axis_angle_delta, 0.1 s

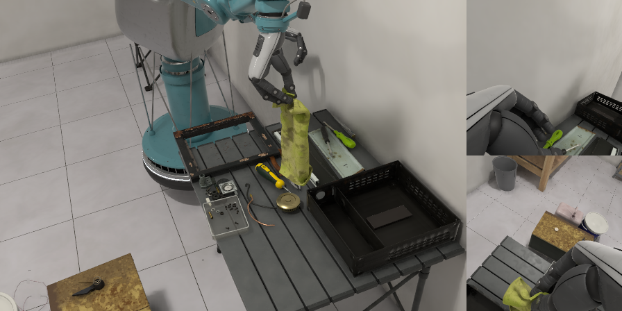R 648 -565 399, 49 15 -86, -62 -63 -46, 0, tips 11 38 125, 21 49 125, 3 53 128. L 474 -91 216, 27 -74 -61, -95 -31 -5, 20, tips 15 -29 124, 21 -64 125, 4 -64 125. Camera 947 -1327 906, -39 68 -62, 90 43 -10

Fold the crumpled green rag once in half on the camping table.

right position: 0.1 -0.1 0.1; rotation: -0.07 -0.79 -0.60 0.6; thumb: 0.9 4.0 -2.1; index: -0.2 -2.3 -1.2; middle: 0.2 -1.7 -0.9
left position: 0.0 0.0 0.0; index: 0.0 0.0 0.0; middle: 0.0 0.0 0.0
